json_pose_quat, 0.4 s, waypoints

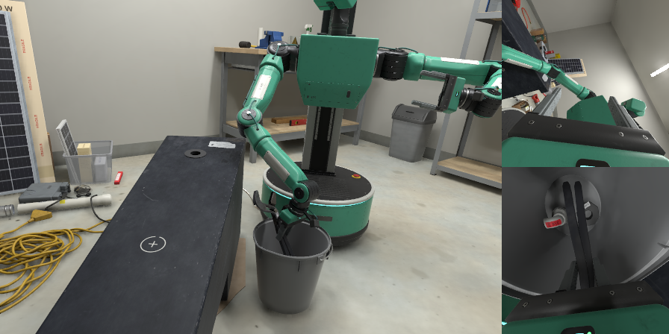R 578 -139 243, -12 -31 -94, 82 -57 9, 30. L 451 261 795, -9 -98 16, -35 18 92, 92. Camera 1643 -118 874, -93 -14 -33, -16 98 6
{"right": {"position": [0.578, -0.139, 0.243], "rotation": [0.113, 0.877, 0.450, -0.125], "gripper": 0.030}, "left": {"position": [0.451, 0.261, 0.795], "rotation": [0.753, 0.632, -0.150, 0.104], "gripper": 0.092}}

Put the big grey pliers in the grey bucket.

{"right": {"position": [0.580, -0.136, 0.210], "rotation": [0.115, 0.877, 0.450, -0.123], "gripper": 0.000}, "left": {"position": [0.450, 0.261, 0.795]}}
